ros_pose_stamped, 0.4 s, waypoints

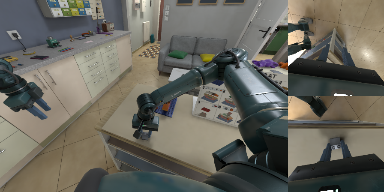R 354 -145 33, 0 1 -100, 51 86 0, 30. L 546 245 165, -1 -12 -99, 100 -5 -1, 40. Base. Head -23 40. Camera 108 -33 507, 70 -30 -64, -39 -92 0
right_pose: {position: {x: 0.3537, y: -0.1446, z: 0.0330}, orientation: {x: -0.267, y: -0.964, z: -0.003, w: 0.001}}
right_gripper: {position: 0.0301}
left_pose: {position: {x: 0.5464, y: 0.2447, z: 0.1653}, orientation: {x: 0.722, y: 0.689, z: -0.045, w: 0.037}}
left_gripper: {position: 0.0401}
base: {forward: 0.0000, left: 0.0000, turn_left: 0.000}
head: {pan: -0.400, tilt: 0.700}

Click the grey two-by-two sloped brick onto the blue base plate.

right_pose: {position: {x: 0.3700, y: -0.1541, z: 0.0576}, orientation: {x: -0.269, y: -0.963, z: -0.003, w: 0.001}}
right_gripper: {position: 0.0014}
left_pose: {position: {x: 0.5462, y: 0.2448, z: 0.1655}, orientation: {x: 0.722, y: 0.689, z: -0.045, w: 0.037}}
